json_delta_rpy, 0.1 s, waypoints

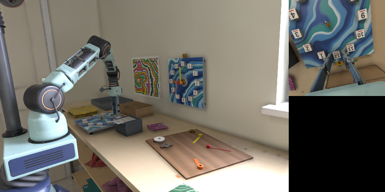R 498 391 56, 0 0 -100, -3 100 0, 37. Base. Camera -68 -820 404, 54 82 -18, 83 -56 -7

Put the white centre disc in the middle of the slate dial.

{"arm": {"position": {"x": 0.1, "y": -2.0, "z": 17.9}, "rotation": {"roll": 0.4, "pitch": 0.0, "yaw": -0.6}}, "base": {"forward": -0.3, "left": 0.3, "turn_left": 0.0}}
